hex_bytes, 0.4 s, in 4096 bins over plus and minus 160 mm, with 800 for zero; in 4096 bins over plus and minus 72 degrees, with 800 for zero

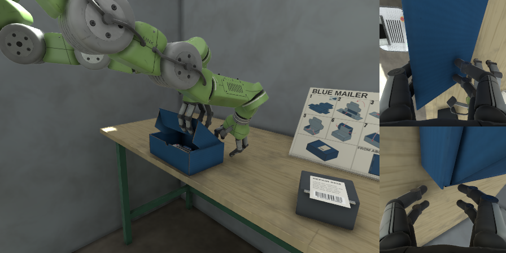R 151 314 821, -17 84 52, -67 -49 55, 60, tips 18 -38 146, 18 38 147, -18 38 146, -18 -38 147. L 25 225 763, 1 100 2, 73 -2 69, 50, tips 19 30 146, 18 -36 147, -18 -38 147, -18 30 146. Base. Camera 1165, 0 28 96, 100 -1 0

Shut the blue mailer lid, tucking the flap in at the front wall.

80080080080080080086E80080080080080080080080080080080080080176D8A67847F18018FA7FF8277FC8007BD8088007C180380082E802800800800
